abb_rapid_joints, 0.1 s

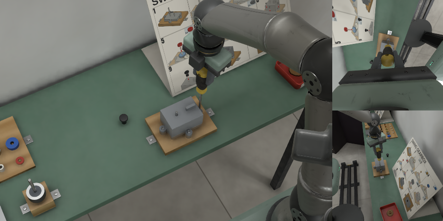R joints -8 9 -4 118 1 52 -104, 450 32 213, 2 0 -100, -95 -30 -2, 31. Torso joints 505. Camera -165 480 1331, 44 -25 -86, -47 -88 1
MoveAbsJ [-8.4,9.3,-4.2,118.0,0.8,51.7,-103.8], vmax, fine, tool0;
g_MoveTo 31.3;
Set_torso [505.2];

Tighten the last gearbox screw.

MoveAbsJ [-14.3,9.9,-10.6,118.3,1.9,51.0,-87.5], vmax, fine, tool0;
g_MoveTo 25.0;
